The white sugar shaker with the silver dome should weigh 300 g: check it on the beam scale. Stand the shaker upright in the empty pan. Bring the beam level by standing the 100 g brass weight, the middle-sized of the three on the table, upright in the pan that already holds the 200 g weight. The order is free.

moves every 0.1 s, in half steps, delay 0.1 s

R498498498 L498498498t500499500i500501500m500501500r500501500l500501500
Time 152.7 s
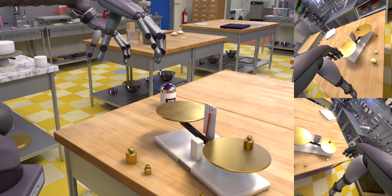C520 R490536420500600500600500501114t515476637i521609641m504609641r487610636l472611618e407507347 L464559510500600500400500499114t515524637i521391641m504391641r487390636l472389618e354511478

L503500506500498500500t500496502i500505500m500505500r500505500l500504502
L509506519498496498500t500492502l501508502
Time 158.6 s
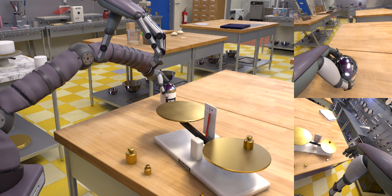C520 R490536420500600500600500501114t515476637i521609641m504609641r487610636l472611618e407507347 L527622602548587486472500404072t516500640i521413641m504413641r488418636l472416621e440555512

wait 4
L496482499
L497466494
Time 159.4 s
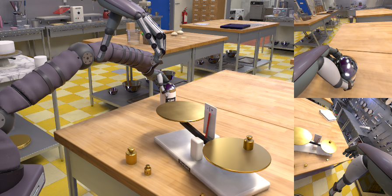C520 R490536420500600500600500501114t515476637i521609641m504609641r487610636l472611618e407507347 L527621602548587486472500404072t516501640i521414641m504413641r487418636l472416621e440554512

L502408427502506500500
L502404413502514500500
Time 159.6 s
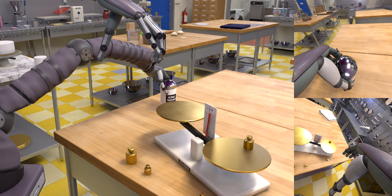C520 R490536420500600500600500501114t515476637i521609641m504609641r487610636l472611618e407507347 L527615599548587486472500404072t516501640i521414641m504413641r487418636l472416621e439549509

R497500496 L503408404500522500500t499476498r501504499
L504414400500526500500
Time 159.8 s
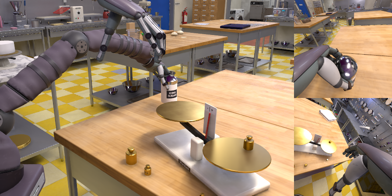C520 R490536420500600500600500501114t515476637i521609641m504609641r487610636l472611618e407507347 L528607592548587485469501405072t516501640i521414641m504413641r487418636l472416621e436541504

L505420394498530500500
L506424390500532500500
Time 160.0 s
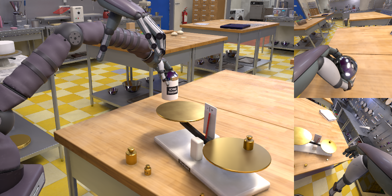C520 R490536420500600500600500501114t515476637i521609641m504609641r487610636l472611618e407507347 L528600584547587482462501408072t515501640i521414641m504413641r488419636l472416621e433535501

L508428385500536500500
L507432383500536500500
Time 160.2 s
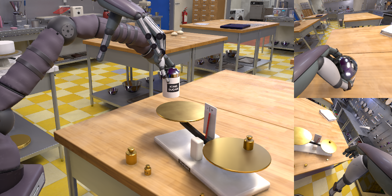C520 R490536420500600500600500501114t515476637i521609641m504609641r487610636l472611618e407507347 L529593574545587477454501411072t515500640i521414641m504413641r488418636l472416621e428529498

L509438381500536500500
L509444379500536500500
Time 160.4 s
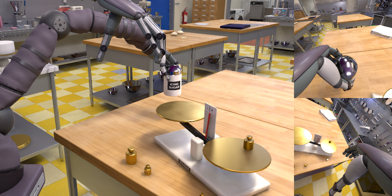C520 R490536420500600500600500501114t515476637i521609641m504609641r487610636l472611618e407507347 L530588564542587473444501417072t515500640i521414641m504413641r488418636l472416621e424525496

L510450377500536500500
L512456374498536500500
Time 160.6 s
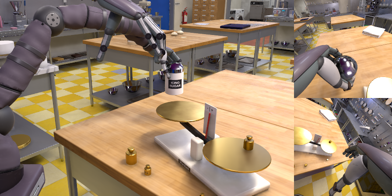C520 R490536420500600500600500501114t515476637i521609641m504609641r487610636l472611618e407507347 L530583554539587469436501423072t515500640i521414641m504413641r488418636l472416621e420522494

L512464372498534500500
L511472370498532500500
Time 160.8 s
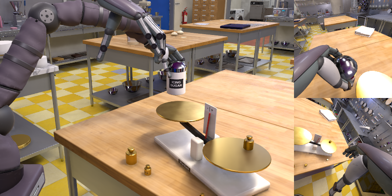C520 R490536420500600500600500501114t515476637i521609641m504609641r487610636l472611618e407507347 L531579543535587465428501431072t515500640i521414641m504413641r488418636l472416621e418519493

L511478370500528500500
L510488375500524500500
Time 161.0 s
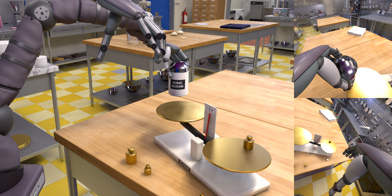C520 R490536420500600500600500501114t515476637i521609641m504609641r487610636l472611618e407507347 L532578534532587462423500436072t515500640i521414641m504413641r488418636l472416621e415518491

L509496391500518500500t501476499
L507506416
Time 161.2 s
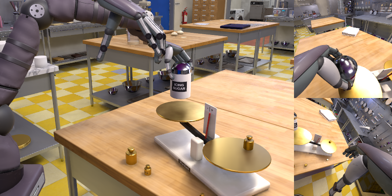C520 R490536420500600500600500501114t515476637i521609641m504609641r487610636l472611618e407507347 L533576520528587459417500444072t515500640i521414641m504413641r488418636l472416621e414516489

L503508445
L501508467
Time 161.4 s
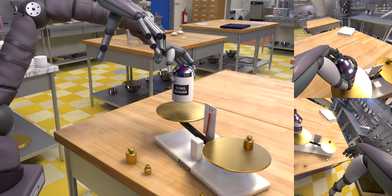C520 R490536420500600500600500501114t515476637i521609641m504609641r487610636l472611618e407507347 L534577512526587458415500448072t515501640i521414641m504413641r488418636l472416621e413515488

L500504486
hold
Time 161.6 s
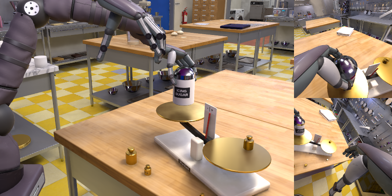C520 R490536420500600500600500501114t515476637i521609641m504609641r487610636l472611618e407507347 L534578509526587458415500448072t515501640i521414641m504413641r488419636l472416621e412515487

hold
hold
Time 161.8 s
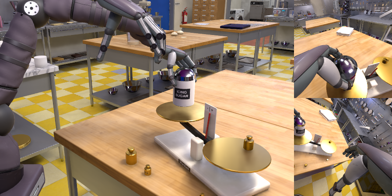C520 R490536420500600500600500501114t515476637i521609641m504609641r487610636l472611618e407507347 L535578508526587457415500448072t515501640i521414641m504413641r488419636l472416621e412515487

hold
L497504496
L497516496500502500500
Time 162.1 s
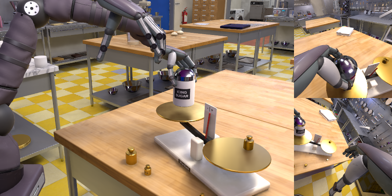C520 R490536420500600500600500501114t515476637i521609641m504609641r487610636l472611618e407507347 L535578508526587457415500448072t515501640i521414641m504413641r488419636l472416621e412515487

L495528497
L495534497
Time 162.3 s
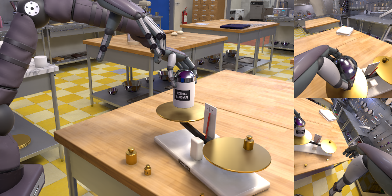C520 R490536420500600500600500501114t515476637i521609641m504609641r487610636l472611618e407507347 L535580508526587457414500448072t515501640i521414641m504413641r488419636l472416621e413515487

L495536497
L498534498
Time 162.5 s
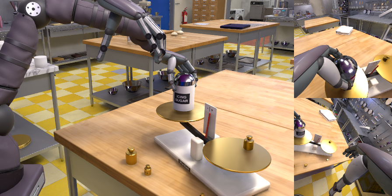C520 R490536420500600500600500501114t515476637i521609641m504609641r487610636l472611618e407507347 L534584508526587457414500449072t515501640i521414641m504413641r488419636l472416621e413515487

L498532498
L498534498
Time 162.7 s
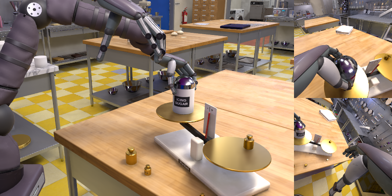C520 R490536420500600500600500501114t515476637i521609641m504609641r487610636l472611618e407507347 L534587508526587457414500449072t515501640i521414641m504413641r488419636l472416621e414515487

L497532496
L497528496t501481500i499510499m501507499r500502500
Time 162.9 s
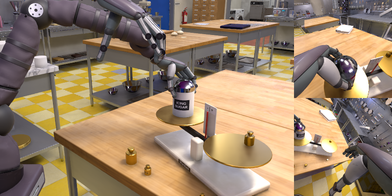C520 R490536420500600500600500501114t515476637i521609641m504609641r487610636l472611618e407507347 L534590508526587457414500449072t515501640i521414641m504413641r488419636l472416621e415516488

L498518498t500494500i500503500m500502500r500501500
L498510498t500501500i500499500m500499500r500499500l500499500
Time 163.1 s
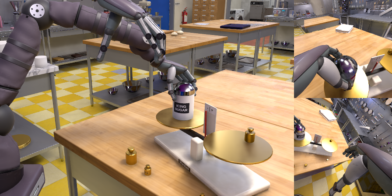C520 R490537420500600500600500501114t515476637i521609641m504609641r487610636l472611618e407507347 L534592508526587457414500449073t515501640i521414641m504413641r488418636l472416621e415516488

Lt500503500i500497500m500497500r500497500l500496500
Lt500505500i500495500m500495500r500495500l500494500
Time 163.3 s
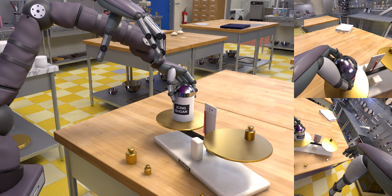C520 R490536420500600500600500501114t515476637i521609641m504609641r487610636l472611618e407507347 L534594508526587457414500449076t515502640i521412641m504412641r488418636l472416621e416517488

Lt500515500i500485500m500486500r500481500l500484501
Lt500513500i500489500m500490500r500483500
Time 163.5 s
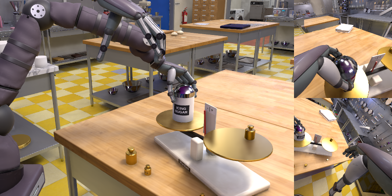C520 R490536420500600500600500501114t515476637i521609641m504609641r487610636l472611618e407507347 L534594508526587457414500449083t515506640i521408641m504408641r488414636l472410621e416517488

Lt500507499
Li500500499r500498500l500496499
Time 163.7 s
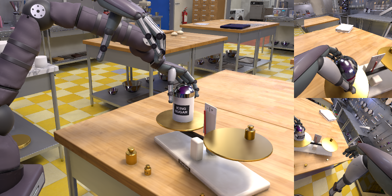C520 R490536420500600500600500501114t515476637i521609641m504609641r487610636l472611618e407507347 L534594508526587457414500449103t515517640i521399641m504400641r487400636l472399622e416517488

hold
L497498496
hold
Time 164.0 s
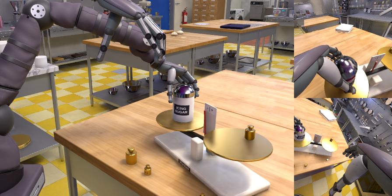C520 R490536420500600500600500501114t515476637i521609641m504609641r487610636l472611618e407507347 L534594508526587457414500449102t515517639i521399640m504400641r487399636l472396621e416517488

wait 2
R499508506t500510502i500488500m500488500r500488500l501491503 L494486503
R501522516t500511502l501490502 L490470512
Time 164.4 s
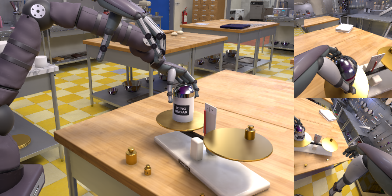C520 R490536420500600500600500501114t515476638i521609641m504609641r487609636l472611618e407507347 L534594508526587457414500449102t515517639i521399640m504400641r487399636l472396621e416517488

R503550528500498498500t500513501i500489500m500488500r500488500l500488501 L482442525
R504574536t500513500i500488500m500488500r500488500l500489500 L471422533
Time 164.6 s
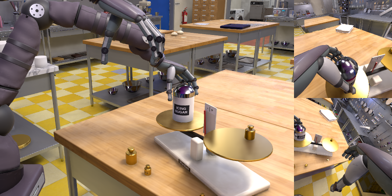C520 R490539422500600500600500501097t515486639i521598641m504598641r487599636l473601621e408507348 L534591509526587457414500449102t515517639i521399640m504400641r487399636l472396621e415516488

R505596544501498496500t500513500i500488500m500488500r500488500l500488500 L450406528
R506608548501498496500t500512500i500488500m500488500r500488500l500488500 L428402516
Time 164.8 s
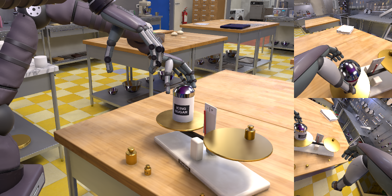C520 R491544424501600500600499502086t515492640i521593641m504593641r488593636l473595621e409508348 L532586512526587457414500449102t515517639i521399640m504400641r487399636l472396621e413516489

R506614548501498496500t500512500i500488500m500488500r500488500l500489500 L408408495
R506616548501496496500t500510500i500488500m500488500r500488500l500489500 L395420477
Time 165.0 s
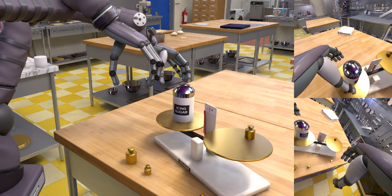C520 R491553429502600500600498502069t515500640i521585641m504585641r488585636l473587621e410508349 L527578514526587457414500449102t515517639i521399640m504400641r487399636l472396621e407513489

R508618547501496496500t500507500i500496499m500499499r500496500l500496500 L388436461
R508618547501496494500t500497500i500497500m500496500r500497500l500497500 L385448454
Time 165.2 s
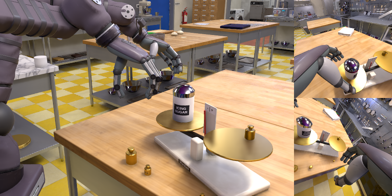C520 R492566434503600500600497503051t515509640i521575641m504575641r488575636l473578621e413509351 L516569512526586457414500448102t515517639i521399640m504400641r487399636l472396621e397511488

R508618547t500498500 L388460449
R506618548501496494500t499500500 L397468450
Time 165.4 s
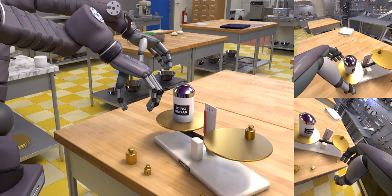C520 R494576439505600500600495504052t515508640i521575641m504575640r488575636l473577621e416510354 L506565508526586457414501448102t515517639i521399640m504400641r487399636l472396621e385509488

R508618547t500503500i500499500m500499500 L418478459
R508618549501496494500t501510499i500494499m500497499e554530548 L443488471
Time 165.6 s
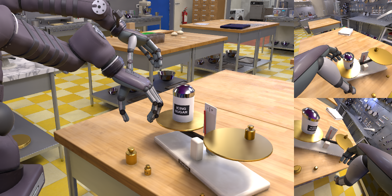C520 R494587443506600500600494506050t515508640i521573641m504573641r488574636l473577621e420511358 L497562504526587457414501448102t515517639i521399640m504400641r487399636l472396621e374510487

R508618549t502522497i499487497m500494498e557534551 L467494483
R508616549503496495500t500499500i500501500m500501500e557538553
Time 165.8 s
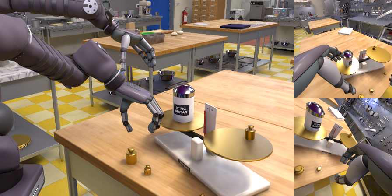C520 R495597447508600500600493507040t516515639i521570640m504571640r488574636l473577621e425514362 L493561502526587457414501448102t515517639i521399640m504400641r487399636l472396621e367510486

R509608545501498496500
R507596541501498496500 L497498496
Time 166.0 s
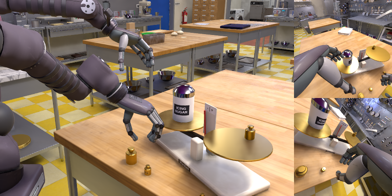C520 R496607452508600500599492507036t516518639i521568640m504571640r488574636l473577621e430517367 L492561501526587457414500449102t515517639i521399640m504400641r487399636l472396621e366510486

R505574534
R504552524
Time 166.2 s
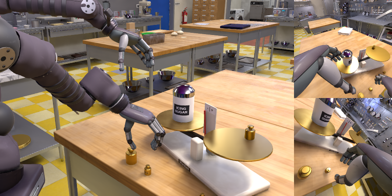C520 R497614455509600500599491508046t515512639i521572640m504573640r488574636l473577621e434520372 L492561501526587457414500449102t515517639i521399640m504400641r487399636l472396621e366510486

R505532515502500498500
R502518510
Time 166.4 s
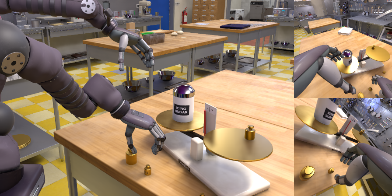C520 R498620458510600500599490508047t515511639i521573640m504573640r488574636l473577621e436523375 L492561501526587457414500449102t515517639i521399640m504400641r487399636l472396621e366510486

hold
R498502500
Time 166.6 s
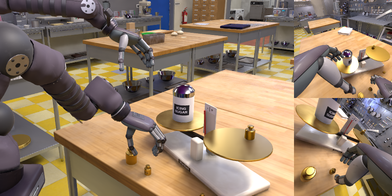C520 R498622459510599501599490508047t515511639i521573640m504573640r488574636l473577621e437524377 L492561501526587457414500449102t515517639i521399640m504400641r487399636l472396621e366510486

hold
hold
hold
